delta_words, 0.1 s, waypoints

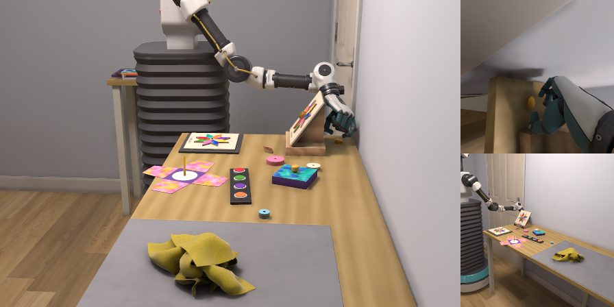R 347 551 1705, -28 92 -28, 72 0 -70, 22, tips 16 21 106, 17 73 108, 7 43 74, -10 40 66, -21 39 59. Base. Camera 568, 0 33 94, 100 1 0

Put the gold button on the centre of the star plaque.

R right 1 down 3 near 4 tipaway 0 open 1t501500500i500501500m500500500l500500500 B500500500
